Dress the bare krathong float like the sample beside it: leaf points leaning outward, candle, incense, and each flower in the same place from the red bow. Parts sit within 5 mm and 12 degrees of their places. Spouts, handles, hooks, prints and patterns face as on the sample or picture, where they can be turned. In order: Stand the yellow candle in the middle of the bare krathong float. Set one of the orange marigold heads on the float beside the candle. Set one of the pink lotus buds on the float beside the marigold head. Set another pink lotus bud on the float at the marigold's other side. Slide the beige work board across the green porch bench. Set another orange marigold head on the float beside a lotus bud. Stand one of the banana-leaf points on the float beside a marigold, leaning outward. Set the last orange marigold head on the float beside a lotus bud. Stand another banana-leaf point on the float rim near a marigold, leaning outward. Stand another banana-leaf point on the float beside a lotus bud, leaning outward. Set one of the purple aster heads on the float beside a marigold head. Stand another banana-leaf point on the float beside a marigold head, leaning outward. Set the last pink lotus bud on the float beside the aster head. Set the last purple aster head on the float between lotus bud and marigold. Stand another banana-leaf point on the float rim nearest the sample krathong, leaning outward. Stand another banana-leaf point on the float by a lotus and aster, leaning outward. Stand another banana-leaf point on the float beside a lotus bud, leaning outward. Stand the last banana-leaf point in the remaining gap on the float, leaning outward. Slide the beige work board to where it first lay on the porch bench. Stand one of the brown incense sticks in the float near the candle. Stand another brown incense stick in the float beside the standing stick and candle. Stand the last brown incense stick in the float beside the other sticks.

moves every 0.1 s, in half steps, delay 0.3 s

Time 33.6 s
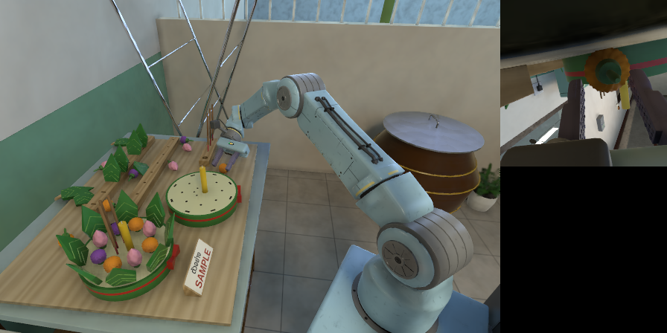C534 R475626438460549423589501454039e532561418

R502502502545502474500
R504502504547502474500
R505502507547502474500
R505500507547502474500
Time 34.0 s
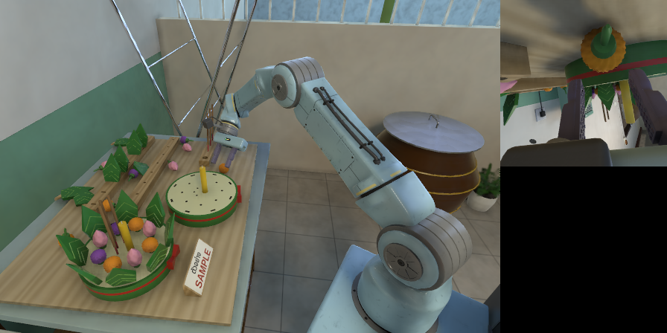C534 R475625438469572438589499454039e528551410

R505500507547502474500e459464426
R503498506547502474500
R503498506547502472500
R505498509547502474500
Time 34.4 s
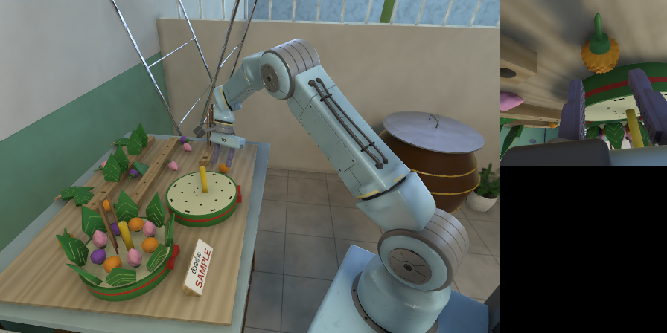C534 R476625440483593468588499452039e522540396

R503498506538502480500
R504500502528502485500
R504502502517500492500
hold
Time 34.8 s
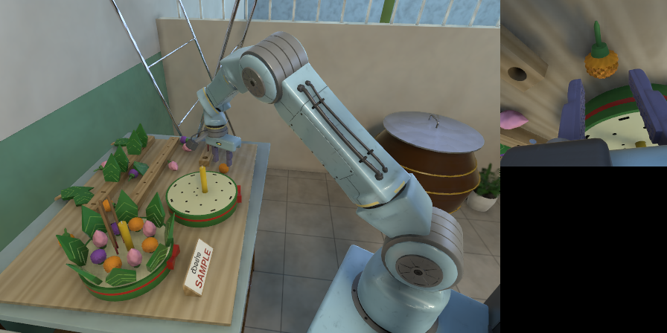C534 R477624441501600502587500451039e513535380

hold
hold
R502518502498502500500
R504534504496504502500
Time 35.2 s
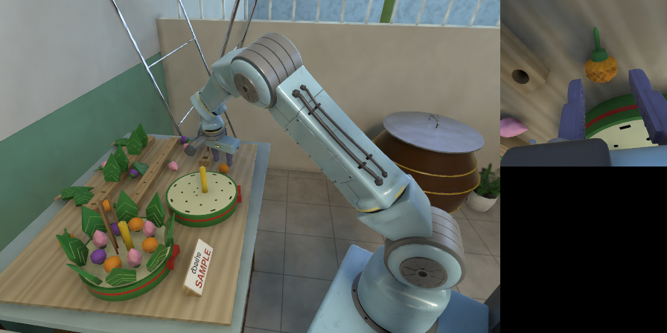C534 R477624442506599512587501450039e509534373

R504540504
R504534502500500500500
R504522500
R504508498
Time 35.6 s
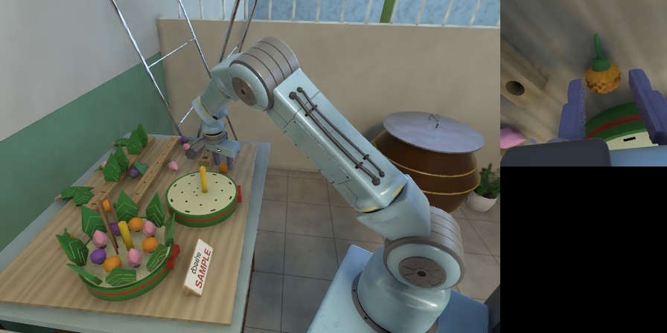C534 R478629442506599510586500449039e508536375

R504500498
hold
hold
R500500500500500500481
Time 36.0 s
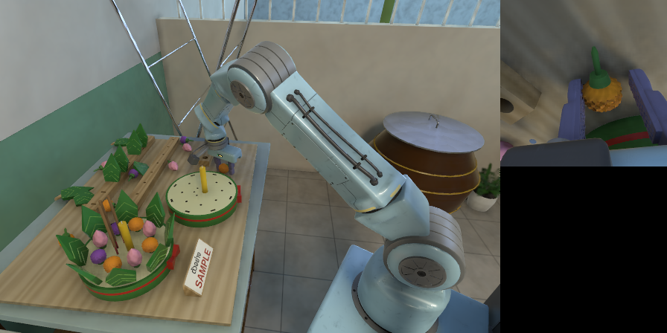C534 R479633442506599510586500449039e507538376

hold
hold
hold
hold
hold
